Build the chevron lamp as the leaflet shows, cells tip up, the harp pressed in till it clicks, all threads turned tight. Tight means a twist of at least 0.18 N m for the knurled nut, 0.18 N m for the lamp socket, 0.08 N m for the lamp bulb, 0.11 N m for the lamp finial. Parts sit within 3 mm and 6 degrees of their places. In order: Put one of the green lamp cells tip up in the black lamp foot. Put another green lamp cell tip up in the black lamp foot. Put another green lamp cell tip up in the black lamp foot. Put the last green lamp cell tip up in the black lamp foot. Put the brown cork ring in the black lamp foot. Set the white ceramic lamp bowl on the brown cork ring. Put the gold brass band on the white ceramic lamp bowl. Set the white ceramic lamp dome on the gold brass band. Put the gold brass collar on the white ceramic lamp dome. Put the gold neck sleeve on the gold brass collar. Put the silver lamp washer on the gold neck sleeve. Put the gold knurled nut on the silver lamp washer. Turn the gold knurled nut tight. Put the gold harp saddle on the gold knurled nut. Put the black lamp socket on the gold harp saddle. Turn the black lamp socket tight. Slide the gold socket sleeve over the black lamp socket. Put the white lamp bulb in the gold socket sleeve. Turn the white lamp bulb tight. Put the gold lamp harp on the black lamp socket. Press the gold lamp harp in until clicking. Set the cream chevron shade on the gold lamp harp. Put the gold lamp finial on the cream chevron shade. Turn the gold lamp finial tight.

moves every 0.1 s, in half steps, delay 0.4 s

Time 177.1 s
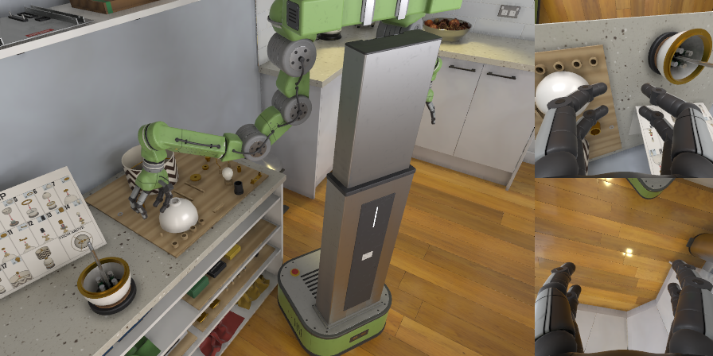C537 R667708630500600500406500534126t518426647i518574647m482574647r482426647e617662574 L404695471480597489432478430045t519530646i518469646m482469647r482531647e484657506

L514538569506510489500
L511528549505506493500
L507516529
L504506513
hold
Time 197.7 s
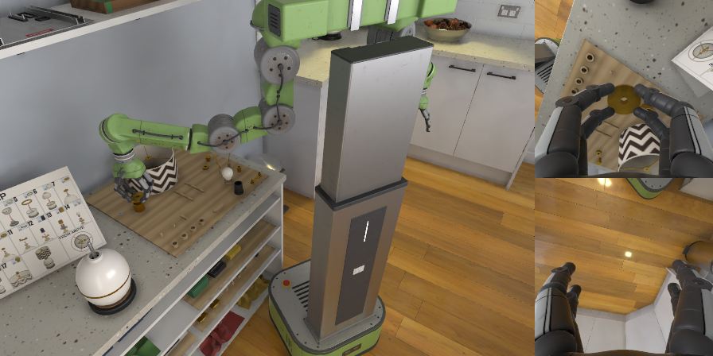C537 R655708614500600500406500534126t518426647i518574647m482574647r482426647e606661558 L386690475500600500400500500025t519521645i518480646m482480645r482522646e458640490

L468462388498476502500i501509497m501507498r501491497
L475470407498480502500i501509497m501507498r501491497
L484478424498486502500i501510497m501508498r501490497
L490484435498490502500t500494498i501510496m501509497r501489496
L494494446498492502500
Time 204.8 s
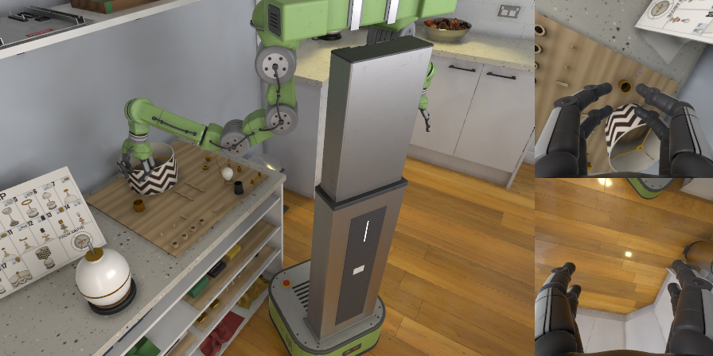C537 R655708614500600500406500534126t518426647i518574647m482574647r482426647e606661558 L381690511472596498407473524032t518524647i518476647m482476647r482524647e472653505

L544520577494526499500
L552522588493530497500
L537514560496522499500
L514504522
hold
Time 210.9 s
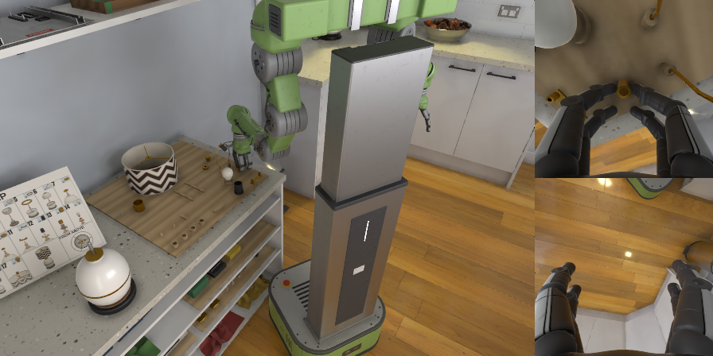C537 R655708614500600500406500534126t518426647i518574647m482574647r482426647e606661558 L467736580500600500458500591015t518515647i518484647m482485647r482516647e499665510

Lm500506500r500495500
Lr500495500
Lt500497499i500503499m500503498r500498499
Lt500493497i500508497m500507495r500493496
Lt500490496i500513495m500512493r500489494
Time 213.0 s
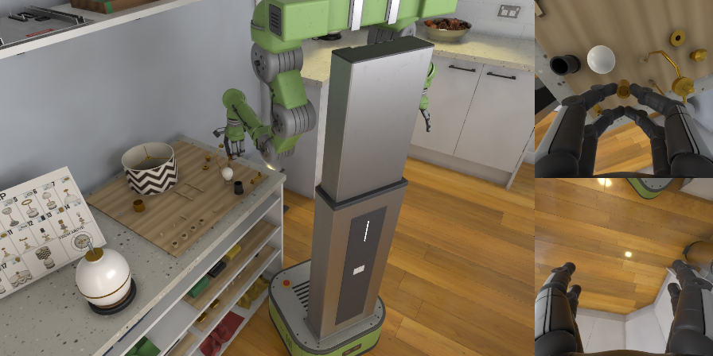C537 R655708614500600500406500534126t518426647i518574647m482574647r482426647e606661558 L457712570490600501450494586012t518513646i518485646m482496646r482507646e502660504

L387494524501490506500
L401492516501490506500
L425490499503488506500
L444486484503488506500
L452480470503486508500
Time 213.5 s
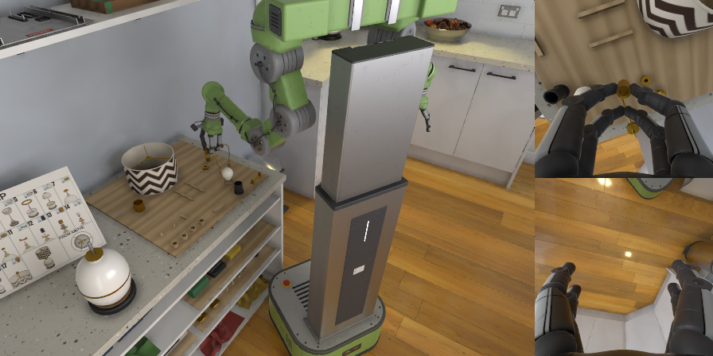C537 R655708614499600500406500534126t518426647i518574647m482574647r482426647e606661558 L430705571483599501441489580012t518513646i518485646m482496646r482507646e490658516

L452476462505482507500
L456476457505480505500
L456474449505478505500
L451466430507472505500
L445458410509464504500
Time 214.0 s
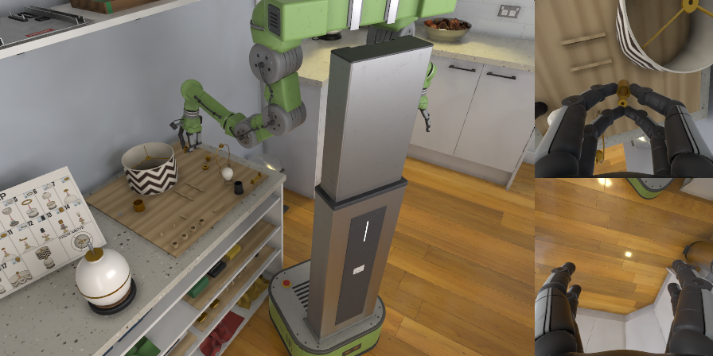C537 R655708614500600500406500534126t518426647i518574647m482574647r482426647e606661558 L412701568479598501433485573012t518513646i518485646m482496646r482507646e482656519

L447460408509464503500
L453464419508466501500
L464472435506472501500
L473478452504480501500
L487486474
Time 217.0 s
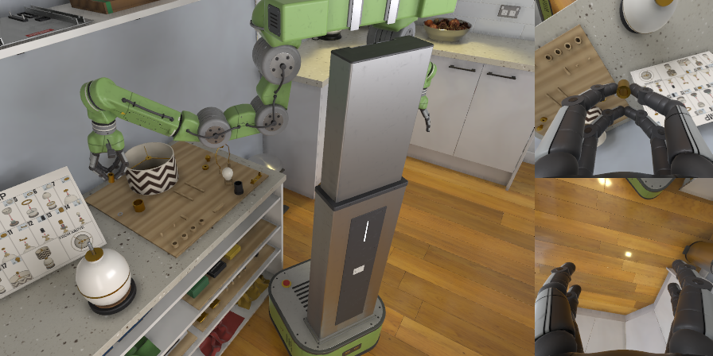C537 R655708614500600500406500534126t518426647i518574647m482574647r482426647e606661558 L378658465482598501415485450012t518513646i518485646m482496646r482507646e453630484

L497476436498488490500
L499482451497492492500
L501482461497494492500
L502488477
L501494492
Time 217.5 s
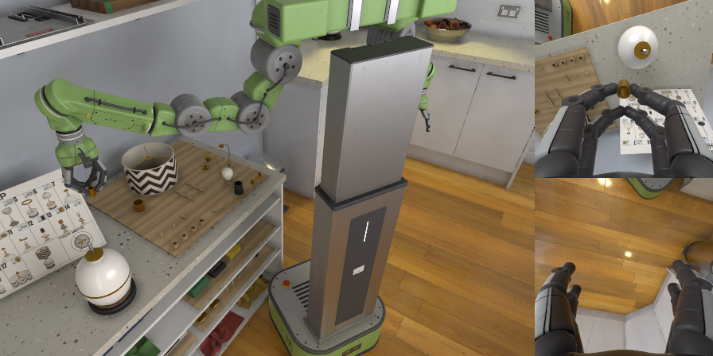C537 R655707614500600500406500534126t518426647i518574647m482574647r482426647e606661558 L376649438496600501424497435012t518514646i518485646m482496646r482507646e443612470

L502498500500500500500
hold
hold
hold
hold
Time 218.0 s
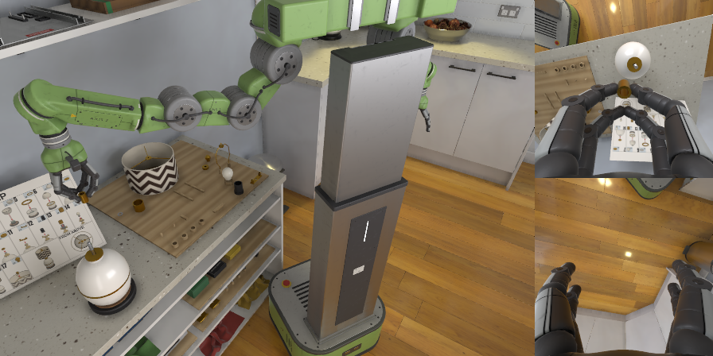C537 R655708614500600500406500534126t518426647i518574647m482574647r482426647e606661558 L376646431500600499427500432012t518514646i518486646m482496646r482507646e440607467

L502498502
L503498504
hold
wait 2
R502504500e502508502 L504502499e504486501
R502516500e502520502 L504512499e504496501
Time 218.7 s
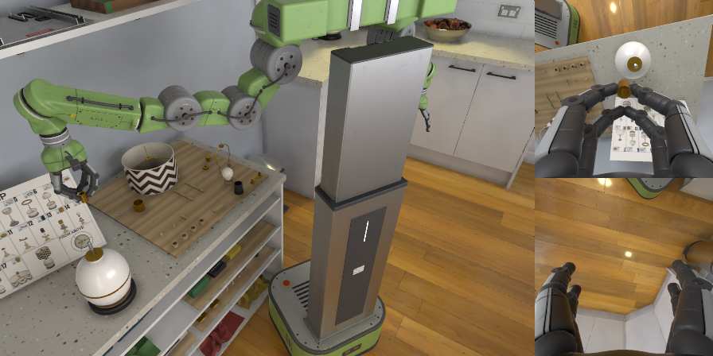C537 R655708614500600500406500534126t518426647i518574647m482574647r482426647e606661558 L376647432500600500427500432012t518514646i518486646m482496646r482507646e440607467

R502532500e500530500 L504528501e502520502
R502546502e498534498 L502542502e502540502
R502542500e500534498 L502538500e500538500
R502534500e500534500 L502532500e500534500
R502532500e500534500 L502530500e500534500
R502534502e500534500 L502532502e500534500
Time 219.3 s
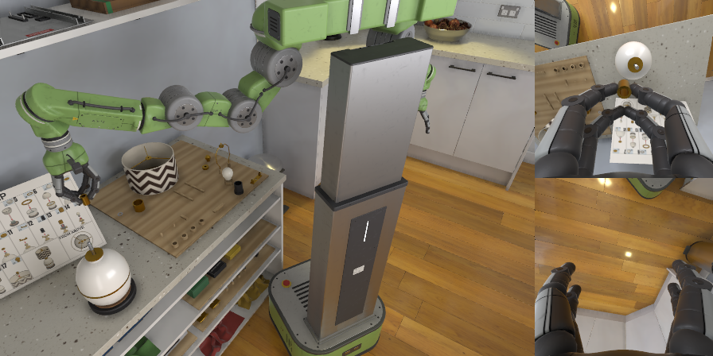C537 R655712614500600500406500534126t518426647i518574647m482574647r482426647e606667558 L376651432500600500427500432012t518514646i518486646m482496646r482507646e441610468

R502534502e500534500 L502532502e500532500
R502532502e500532500 L502530500e500532500
R502532500e500532500 L502528500e500532500
R502536500e500534498 L504530499e502534500
R502536500e500534498 L504532501e502534500
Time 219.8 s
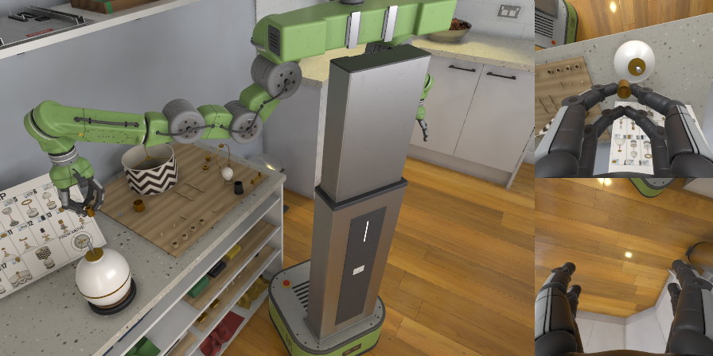C537 R655722614500600500406500534126t518426647i518574647m482574647r482426647e606676558 L376661432500600500427500432012t518514646i518486646m482496646r482507646e441619468

R502532500e500532500 L502530500e500532500
R502526500e500530500 L502524500e500528500
R502518500e502526502 L502514500e498520498
Le500508500
R502500502
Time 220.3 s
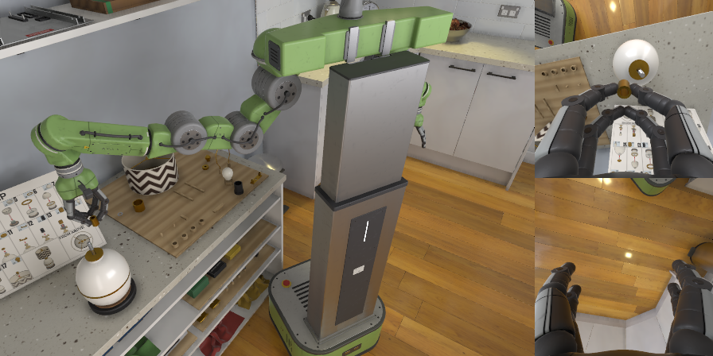C537 R655731614500600500406500534126t518426647i518574647m482574647r482426647e606684558 L376669432500600500427500432012t518514646i518486646m482496646r482507646e441628468

hold
hold
R502502500 L489498486500514500500
L478500469500528500500
L478508469500526502500
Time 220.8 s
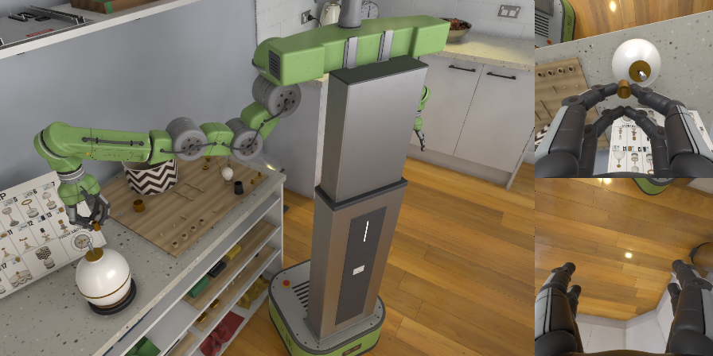C537 R655733614500600500406500534126t518426647i518574647m482574647r482426647e606688558 L376672432500600500427500432012t518514646i518486646m482496646r482507646e441630467

L486516478500516502500
L494512489498508502500
L499502496
hold
hold
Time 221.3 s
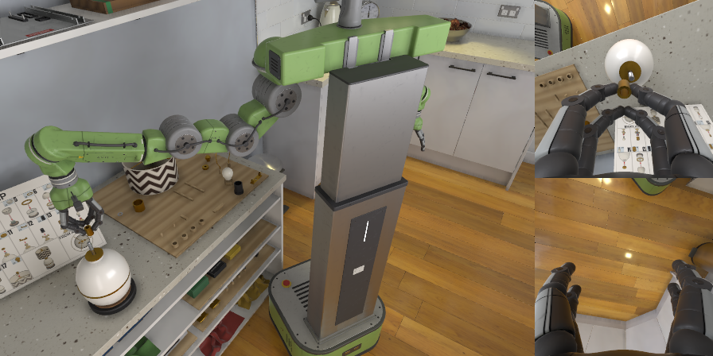C537 R655733614500600500406500534126t518426647i518574647m482574647r482426647e606688558 L372674427501600500417501444012t518514647i518486646m482496646r482507646e437627464

L502502500501500504500
L502504498501500508500
L504508497
L504512499i499513495
L502514502
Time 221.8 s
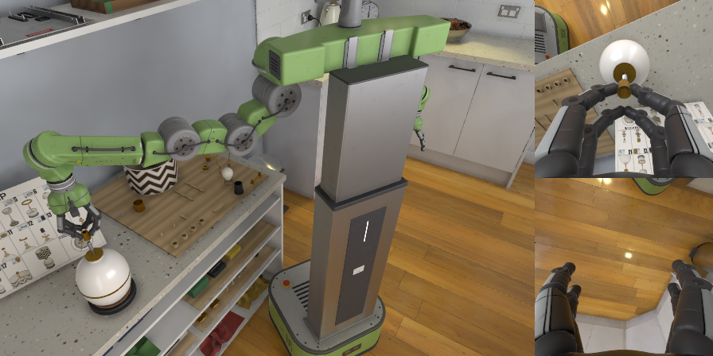C537 R655733614500600500406500534126t518426647i518574647m482574647r482426647e606688558 L371675426500600499416499445012t518514647i518486646m482496646r482507646e437628464

L502514502
hold
L502504500
hold
hold
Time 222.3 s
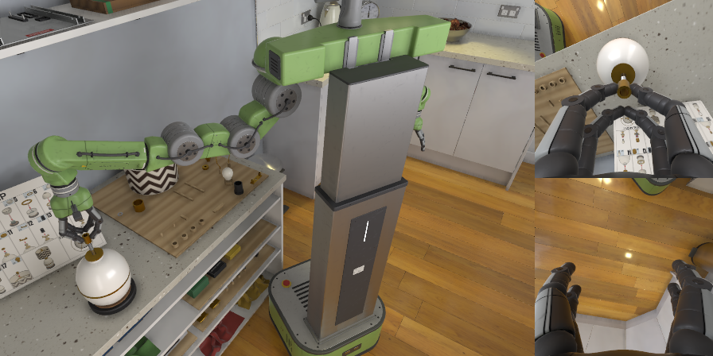C537 R655733614500600500406500534126t518426647i518574647m482574647r482426647e606688558 L371678426496600500416497445012t518514647i518486646m482496646r482507646e438632464

L502520502
L502542502
L502550502
L502542500t500493497i499510496m500509495r500491496
L502526500t500498499i500503499m500503499r500497499
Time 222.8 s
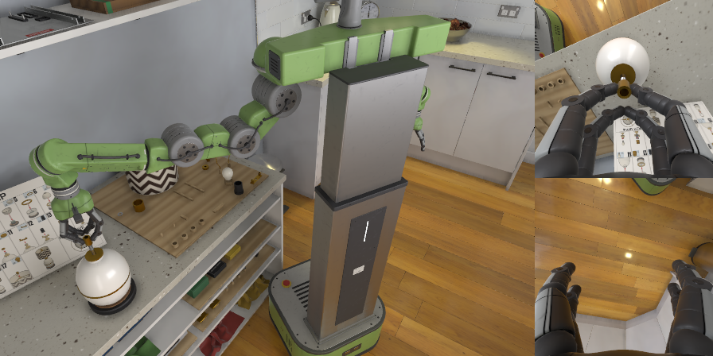C537 R655733614500600500406500534126t518426647i518574647m482574647r482426647e606688558 L371679425496600500416497445012t518514647i518486646m482496646r482507646e438634464

Lt500501500i500499500m500499500r500501500
Lt500501500i500499500m500499500r500501500
Lt500502500i500498500m500498500r500502500
Lt500502500i500498500m500498500r500502500
Lt500505500i500495500m500493500r500507500
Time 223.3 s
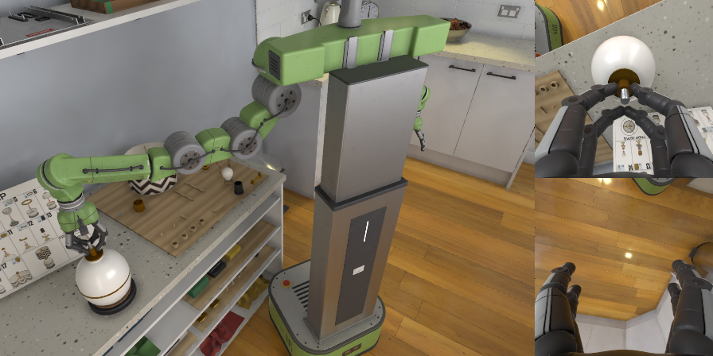C537 R655733614500600500406500534126t518426647i518574647m482574647r482426647e606688558 L371689426497600500416497445013t518514647i518485646m482495646r482507646e439639464

Lt500508500i500492500m500485500r500513500
Lt500505500i500494500m500486500
Li500498500
hold
hold
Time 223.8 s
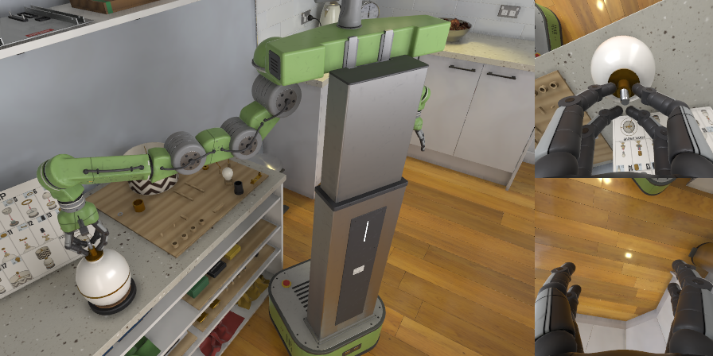C537 R655733614500600500406500534126t518426647i518574647m482574647r482426647e606688558 L371690426497600500416497445025t518521647i518479646m482487646r482515646e439640464

hold
Lm500499500r500501500
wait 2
Lt500502501i500497501m500497501r500503501
Lt500515504i500485504m500485504r500515504
Lt500533504i500467504m500467504r500533504
Lt500540500i500457500m500458500r500542500
Lt500533496i500464496m500464496r500536496
Lt500519496
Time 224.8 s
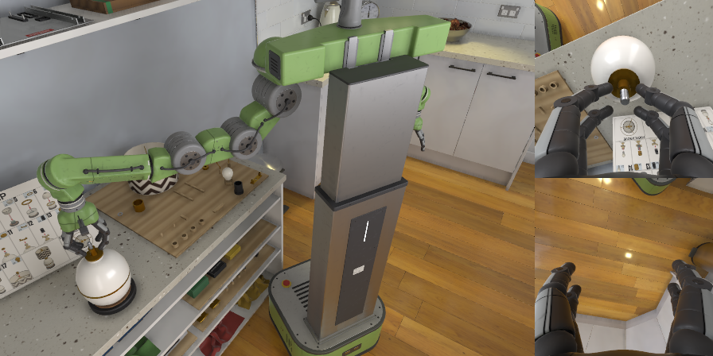C537 R655733614500600500406500534126t518426647i518574647m482574647r482426647e606688558 L371689426497600500416497445033t518525648i518475647m482475647r482525647e439639464

Lt500509497
hold
hold
hold
L502474502t500490500i500506500m500505500r500495500
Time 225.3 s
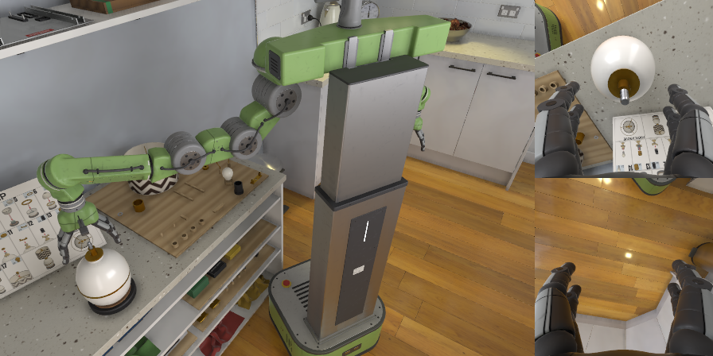C537 R655733614500600500406500534126t518426647i518574647m482574647r482426647e606688558 L371689426497600500416497445126t518572647i518428647m482428647r482572647e439639464

L502450502t500487500i500511500m500511500r500489500
L502436500t500488500i500512500m500512500r500488500
L504440499t500492500i500511500m500511500r500489500
L502446500t500494500i500511500m500511500r500489500
L502456500t500495500i500511500m500511500r500489500
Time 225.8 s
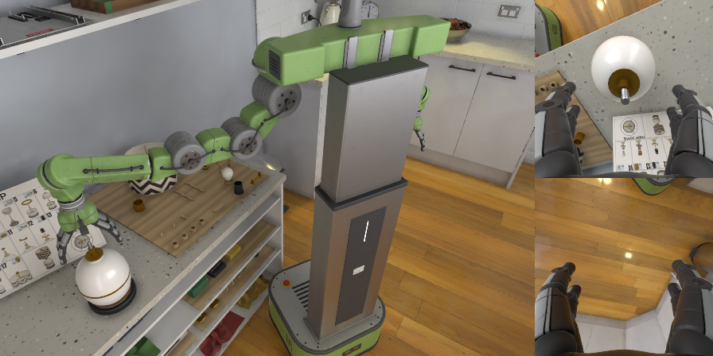C537 R655733614500600500406500534126t518426647i518574647m482574647r482426647e606688558 L371686426496600500416497445122t518568647i518430647m482430647r482570647e439637464

L502474502t500495500i500511500m500511500r500489500
Lt500494500i500511497m500511498r500489498
Lt500493500i500511492m500511493r500489493
Lt500492500i500512487m500512488r500488488
Lt500492497i500512487m500512486r500488486
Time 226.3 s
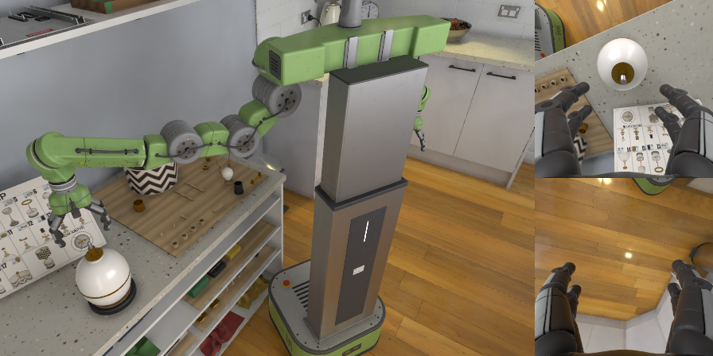C537 R655733614500600500406500534126t518426647i518574647m482574647r482426647e606688558 L371673425496600500416497445090t518555647i518449647m482448647r482552647e438629463

Lt500491493i500511491m500511490r500489490
Lt500491490i500510496m500510495r500490495 B499502500
Lt500489487i500503499m500502499r500498499 B494511500
Lt500490491i500503500m500504500r500496500 B486524500
Lt500492495i500502500 B479536500
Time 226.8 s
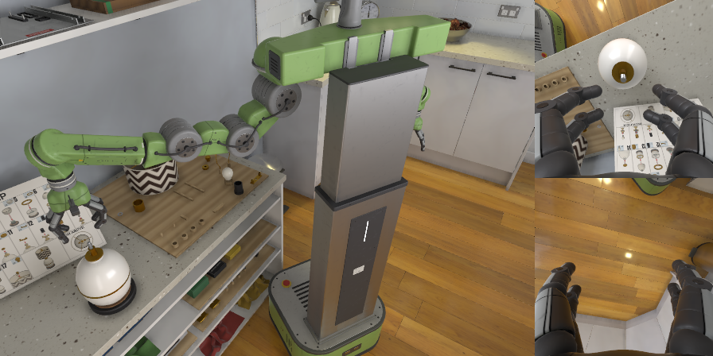C537 R655733614500600500406500534126t518426647i518574647m482574647r482426647e606688558 L371673426497600500416497445058t518543645i518468633m482468633r482532633e438629463

Lt500493498 B475544501
Lt500503502i500504499m500504499r500496499 B474545501
Lt500501500i500501500m500501500r500499500 B477540500
Lt500499499i500501500m500501500r500499500 B483529500
Lt500495498i500499500m500499500r500501500 B492514500
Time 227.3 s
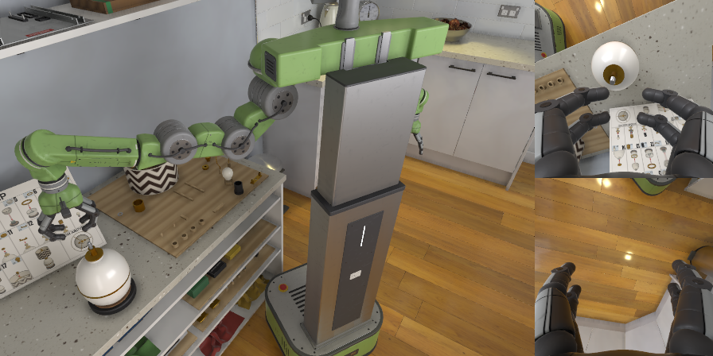C537 R649734604499600499406500534126t518426647i518574647m482574647r482426647e597688545 L365672416496600499416496445036t518527631i518475631m482475631r482525631e429629450

hold
Lm500499500r500501500
hold
hold
L494508491502500500500
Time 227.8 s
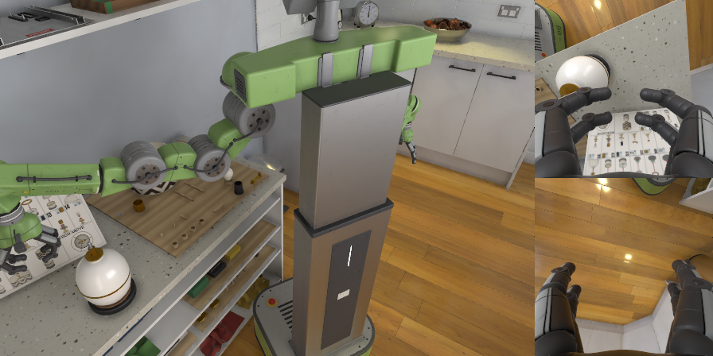C537 R637732588500600500406500534126t518426647i518574647m482574647r482426647e589688534 L353674399497600501416498445032t518525630i518477630m482477630r482523630e421629439

hold
hold
hold
hold
hold
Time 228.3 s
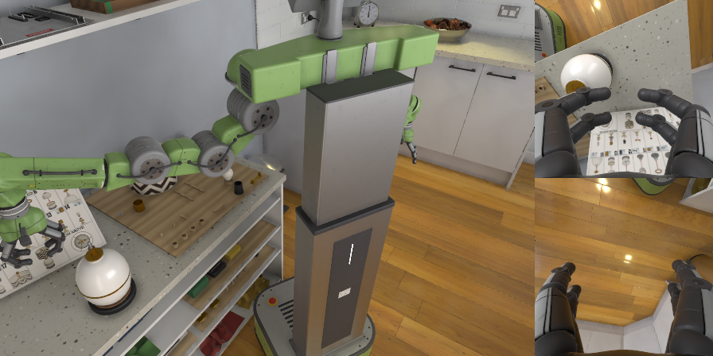C537 R638733589500600500406500534126t518426647i518574647m482574647r482426647e589688534 L354673401496600500416497445031t518524630i518476630m482476630r482524630e421629439

L502508520500496500500
L499516541500492500500
L501522561500490500500
L501524575500486500500
L503536595500478498500
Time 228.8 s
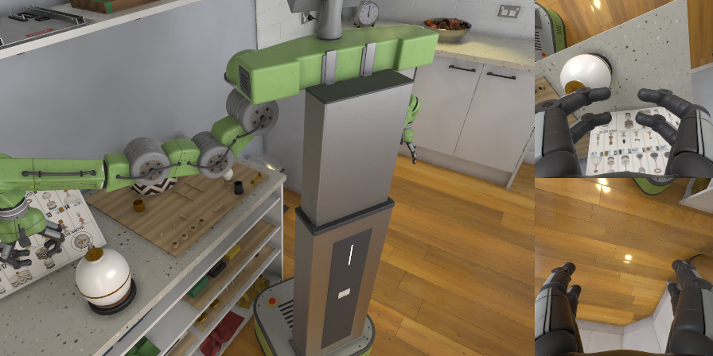C537 R638733590500600500406500534126t518426647i518574647m482574647r482426647e589688534 L354672402496600500417497445031t518524630i518476630m482476630r482524630e421630440

L502546613502472498500
L502552622502468498500
L500554622502464498500
L501556620502462498500
L503560619502460498500
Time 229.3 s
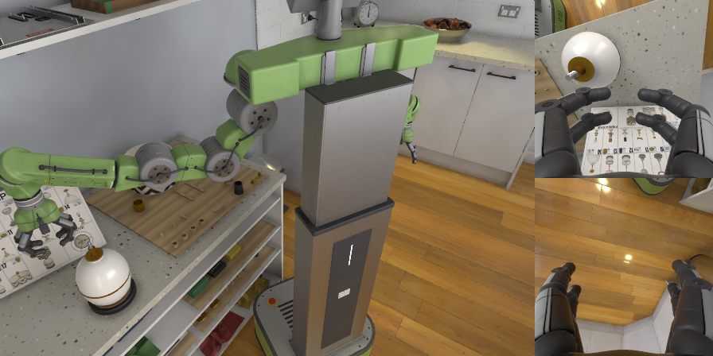C537 R638733590500600500406500534126t518426647i518574647m482574647r482426647e589688534 L354680421496600499425497433031t518524630i518476630m482476630r482524630e424643452

L503560617502460498500
L502562615502460500500
L502564615502460500500
L504566615502462500500
L504566613502464500500
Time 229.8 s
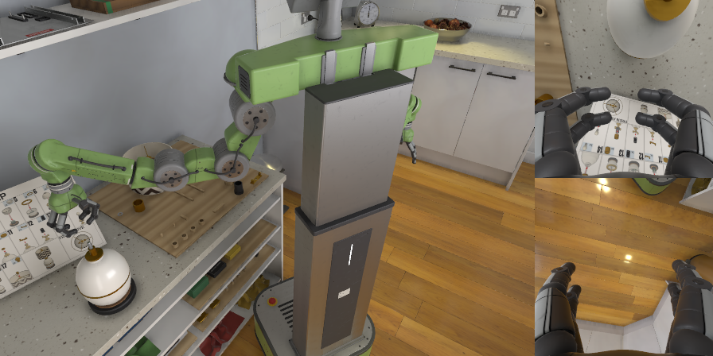C537 R638733590500600500406500534126t518426647i518574647m482574647r482426647e589688533 L354695453498600498452498412031t518524630i518476630m482476630r482524630e427658468

L503568609502466500500
L502564603502470500500
L501558595502474502500
L495546576502480502500
L488538559502486502500
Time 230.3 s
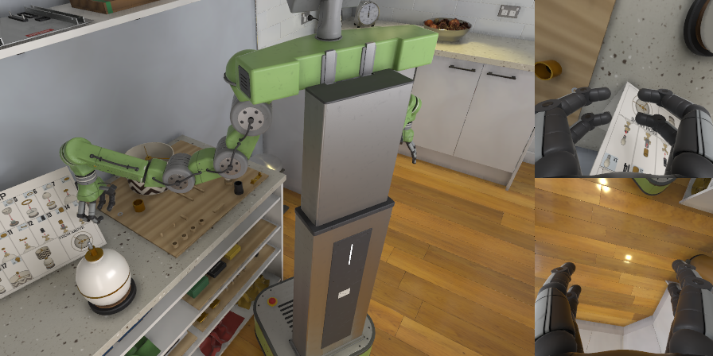C537 R638733590500600500406500534126t518426647i518574647m482574647r482426647e589688533 L354713483500600498484498401031t518524630i518476630m482476630r482524630e429670481

L478536547502490502500
L471538544502490502500
L470532536502492502500
L472526527
L482514511
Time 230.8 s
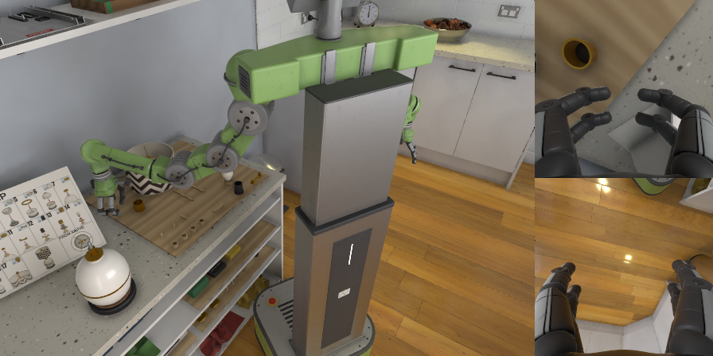C537 R638733590500600500406500534126t518426647i518574647m482574647r482426647e589688533 L353727505501600499503499400031t518524630i518476630m482476630r482524630e427671490

L494502501
hold
hold
hold
hold
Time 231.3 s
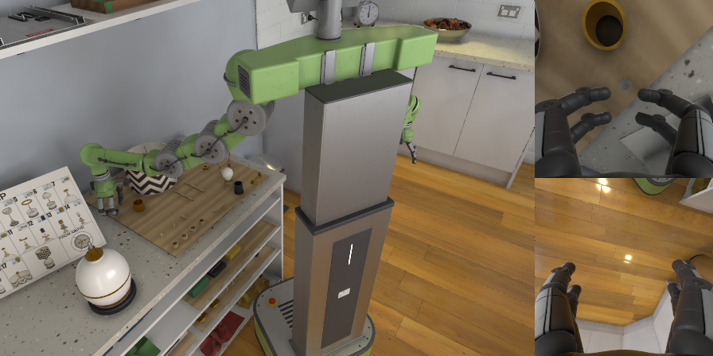C537 R638733590500600500406500534126t518426647i518574647m482574647r482426647e589688533 L346734512501600499508499400031t518524630i518476630m482476630r482524630e421665494

L500498498
hold
hold
hold
L501506496
L501514496500498500500
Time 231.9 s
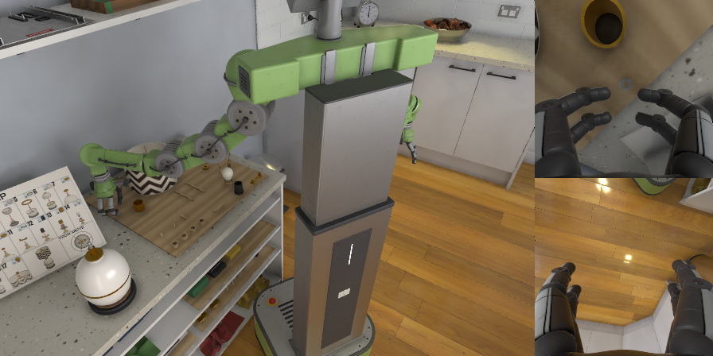C537 R638733590500600500406500534126t518426647i518574647m482574647r482426647e589688533 L346734512500600500508500400031t518524630i518476630m482476630r482524630e421665493

L504522497
L502524500
L502524500
L502518500
L502510498
hold
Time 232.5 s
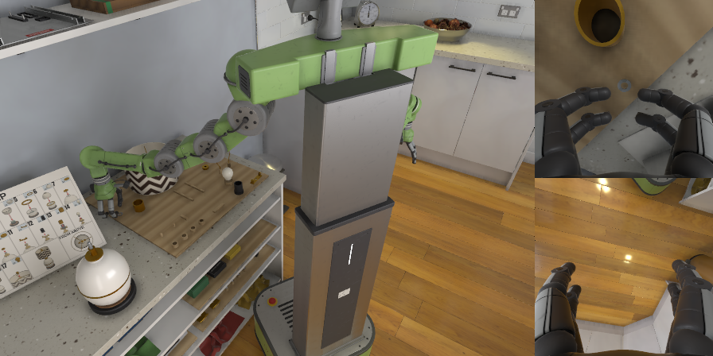C537 R638733590500600500406500534126t518426647i518574647m482574647r482426647e589688533 L346738512500600500509500400031t518524630i518476630m482476630r482524630e420664493

hold
hold
Lt500495500i500505500m500504500r500495500
hold
Lm500504500r500495500
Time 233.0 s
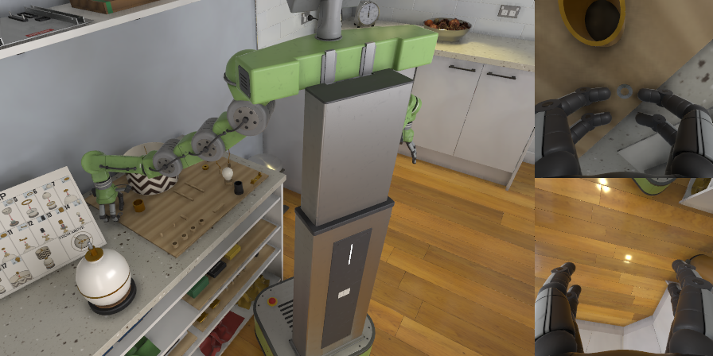C537 R638733590500600500406500534126t518426647i518574647m482574647r482426647e589688533 L346741511500600500509500400031t518524630i518476630m482476630r482524630e420664493

Lt500498500i500504500m500504500r500495500
Lt500498500i500504500m500504500r500495500
L502500500t500498500i500504500m500504500r500495500
Lt500497500i500504500m500504500r500495500
Lt500497501i500504501m500504501r500501500
Lt500496501i500504501m500504501r500501500
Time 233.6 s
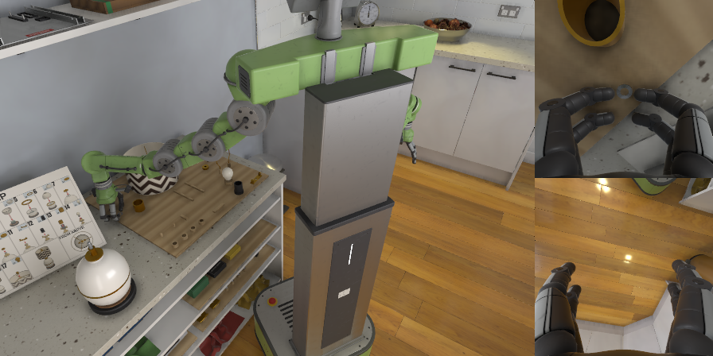C537 R638733590500600500406500534126t518426647i518574647m482574647r482426647e589688533 L346741511500600500509500400020t518519630i518482630m482482630r482517630e420664493

Lt500501500i500499500m500504500r500501499
Li500499500m500505500
Lm500505500
Lm500505500
Lm500505500
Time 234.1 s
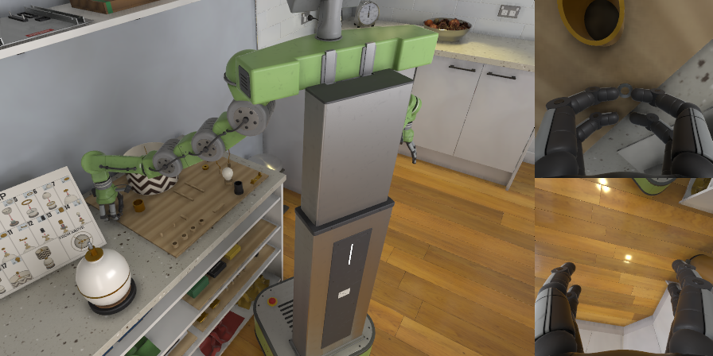C537 R638733590500600500406500534126t518426647i518574647m482574647r482426647e589688533 L346741511500600500509500400013t518515631i518487631m482487631r482516631e419664494

Lt500498499i500502499m500501499r500498499
Lt500495499i500506498m500503498r500494498
hold
Li500506498
hold
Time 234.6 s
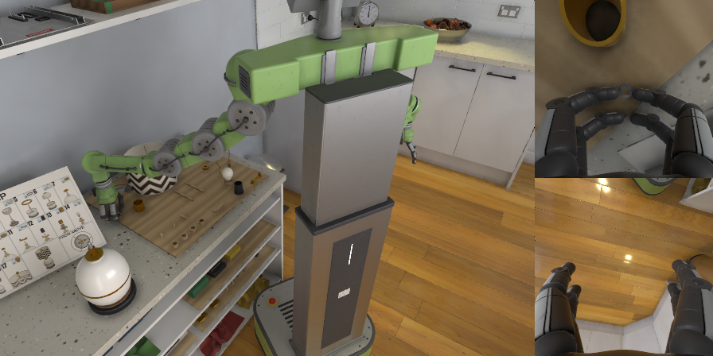C537 R638733590500600500406500534126t518426647i518574647m482574647r482426647e589688533 L346741512500600500509500400014t518517630i518486630m482494630r482516630e420664494

Lt500496498
hold
L502496498
L502490498
L502484500
L502480500
L502484500
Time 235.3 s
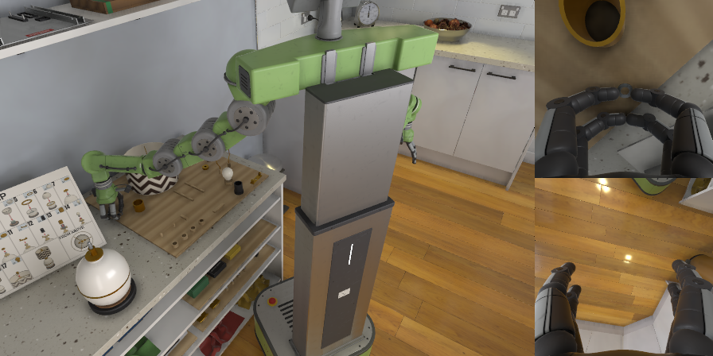C537 R638733590500600500406500534126t518426647i518574647m482574647r482426647e589688533 L346741512500600500509500400012t518515631i518486631m482496629r482511629e420664493

hold
hold
hold
R502496500 L502494498
R502488500e500488500 L502484498e500488500
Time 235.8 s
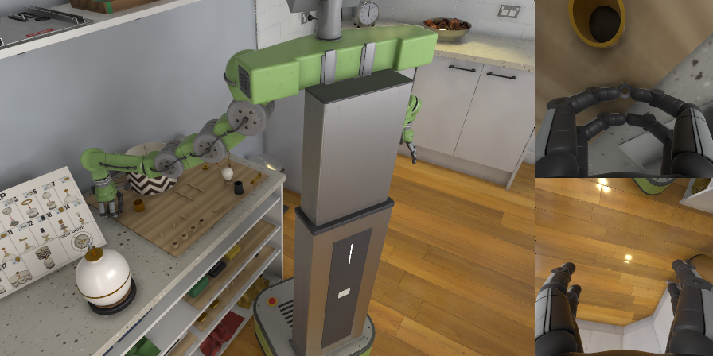C537 R638733590500600500406500534126t518426647i518574647m482574647r482426647e589688533 L346738512500600500509500400012t518515631i518487631m482496629r482511629e420665493

R502474498e500474500 L502472500e500472500
R502460498e500462500 L502458500e500460500
R502450500e500454502 L502448498e502458500
R502448500e500452502 L502446498e502458500
R502454498e500456500 L502452500e500458500
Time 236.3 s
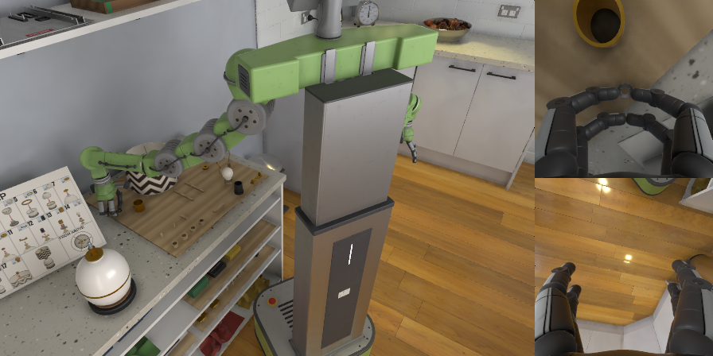C537 R638730590500600500406500534126t518426647i518574647m482574647r482426647e589685533 L346735512500600500509500400012t518515631i518487631m482496629r482511629e420662493

R502458498e500460500 L502456500e500458500
R502462500e500460500 L502460500e500458500
R502462500e500460500 L502460500e500458500
R502460500e500460500 L504458499e500458500
R502458500e500458500 L502456498e500456500
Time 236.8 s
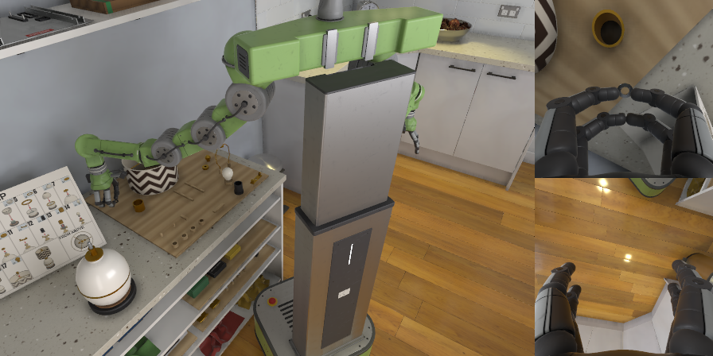C537 R638718589500600500406500534126t518426647i518574647m482574647r482426647e589673534 L346723512500600500509500400012t518515631i518487631m482496629r482511629e421651493

R502458498e500458500 L502456498e500456500
R502460498e500458500 L502456500e500456500
R502458500e500458500 L502456500e500456500
R502460500e500458500 L502458500e500456500
R502466498e500462500 L502464498e500458500
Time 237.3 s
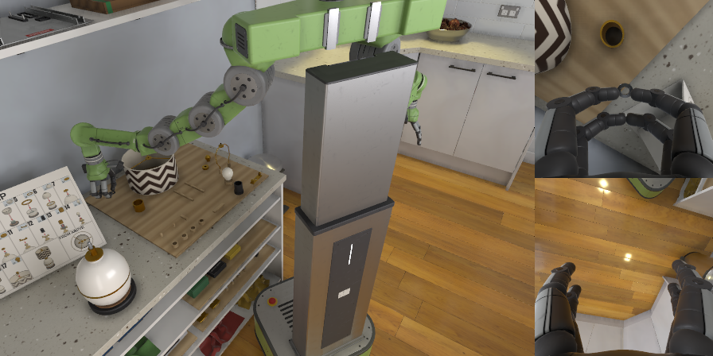C537 R638707590500600500406500534126t518426647i518574647m482574647r482426647e589663534 L346712511500600500509500400012t518515631i518487631m482496629r482511629e421640493

R502480498e498472498 L502478498e498466500
Le500482500
L504498499
R502498500 L502496500
hold
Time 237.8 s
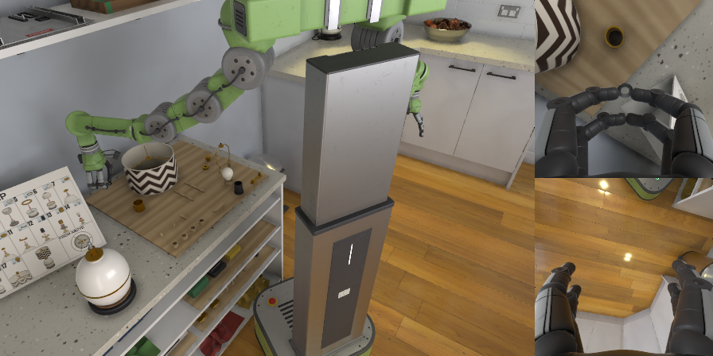C537 R638698590500600500406500534126t518426647i518574647m482574647r482426647e589653533 L346703512500600500509500400012t518515631i518487631m482496629r482511629e420630493

hold
L511484472500496500500
L518468440500488500500
L525456410500480500500
L530450393500474500500
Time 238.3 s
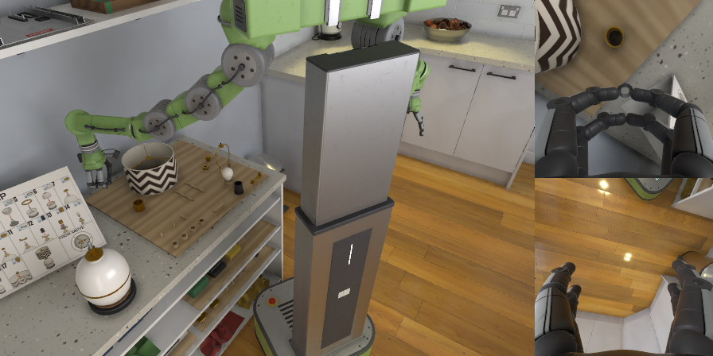C537 R638698590500600500406500534126t518426647i518574647m482574647r482426647e589652533 L346703512500600500509500400012t518515631i518487631m482496629r482511629e420629493

L534450384500466500500
L534452382500462498500
L533456380500458498500
L531460381500456498500
L533464378500452498500
